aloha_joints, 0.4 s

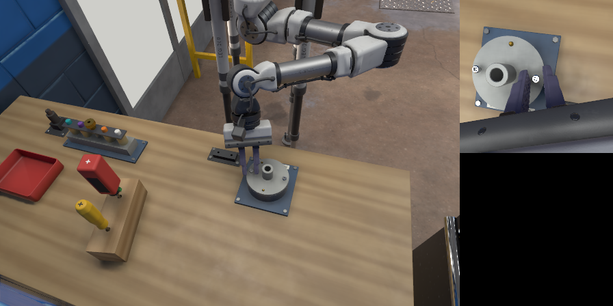R joints -67 94 82 135 108 87 -78, 680 16 66, 46 8 -89, 18 -98 0, 19. Torso joints 589. Base. Camera 1073 80 681, -57 -16 -80, -14 99 -10
[-1.175, 1.641, 1.428, 2.351, 1.893, 1.523, -1.363, 0.17, 0.589, 0.000, 0.000, 0.000]

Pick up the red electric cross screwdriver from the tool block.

[-1.175, 1.652, 1.404, 2.347, 1.868, 1.531, -1.357, 0.16, 0.589, 0.000, 0.000, 0.000]
